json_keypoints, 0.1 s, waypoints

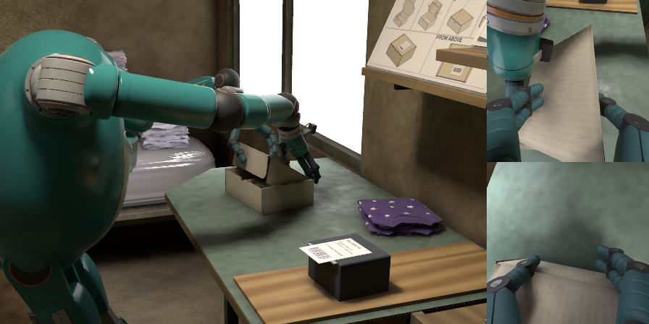R 593 156 60, 28 36 -89, 51 -84 -19, 84, tips 0 -51 146, 12 50 146, -12 50 147. L 475 149 125, 28 -59 -76, -94 -34 -8, 74, tips 0 47 145, 12 -44 147, -12 -45 147. Base. Camera 187 -1471 571, 15 95 -27, 99 -15 0
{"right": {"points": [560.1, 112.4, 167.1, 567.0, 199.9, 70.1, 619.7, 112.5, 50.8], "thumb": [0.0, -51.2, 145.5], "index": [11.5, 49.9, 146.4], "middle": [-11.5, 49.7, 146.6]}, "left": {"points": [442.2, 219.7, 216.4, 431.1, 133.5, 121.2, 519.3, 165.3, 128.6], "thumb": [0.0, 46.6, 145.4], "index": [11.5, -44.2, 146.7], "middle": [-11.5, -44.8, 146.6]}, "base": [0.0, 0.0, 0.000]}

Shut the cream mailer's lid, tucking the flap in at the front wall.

{"right": {"points": [560.3, 112.8, 167.1, 567.2, 200.3, 70.1, 620.2, 112.6, 50.7], "thumb": [0.0, -52.8, 145.5], "index": [11.5, 50.3, 146.4], "middle": [-11.5, 49.2, 146.7]}, "left": {"points": [443.7, 220.6, 216.3, 439.4, 136.7, 121.6, 514.9, 164.1, 128.2], "thumb": [0.0, 41.7, 145.5], "index": [11.5, -44.6, 146.7], "middle": [-11.5, -45.1, 146.6]}, "base": [-0.3, 0.2, 0.000]}
